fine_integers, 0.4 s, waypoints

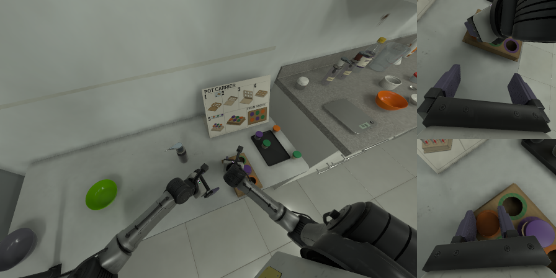R 394 -338 55, 51 -51 -70, -71 -71 0, 43. L 370 -163 110, -8 -76 -64, -99 10 0, 94. Base. Camera 215 -42 789, 42 -32 -85, -61 -79 0
39355,-33784,5498,24473,-10140,10385,4279,36974,-16348,11014,16025,-17717,7428,9398,0,0,0

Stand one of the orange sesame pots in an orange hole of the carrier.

39354,-33836,5453,24485,-10144,10385,5779,36972,-16359,11012,16025,-17716,7428,9398,-9,2,-1
